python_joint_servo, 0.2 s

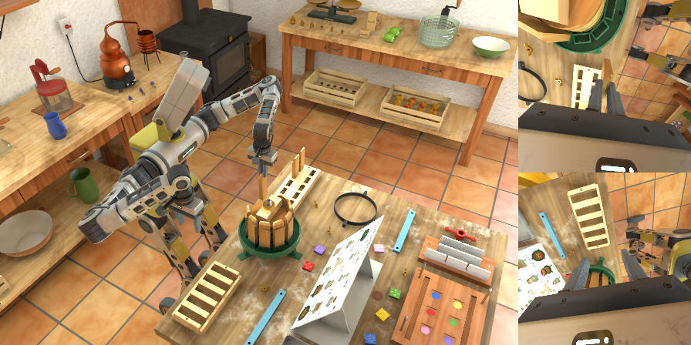R joints 126 66 -93 113 -63 112 141, 341 -292 352, 0 0 -100, -100 0 0, 58. L joints 120 42 -105 117 111 -85 -18, 366 140 247, 0 1 -100, -100 0 0, 10. Torso joints 409. Base. Camera 1005 -924 1358, -39 63 -67, 86 50 -3
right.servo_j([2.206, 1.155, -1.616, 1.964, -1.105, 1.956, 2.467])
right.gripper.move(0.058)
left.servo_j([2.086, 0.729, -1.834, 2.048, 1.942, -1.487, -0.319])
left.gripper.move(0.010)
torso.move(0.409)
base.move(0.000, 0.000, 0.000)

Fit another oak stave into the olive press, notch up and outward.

left.servo_j([2.079, 0.533, -1.796, 1.983, 1.983, -1.444, -0.198])
left.gripper.move(0.000)
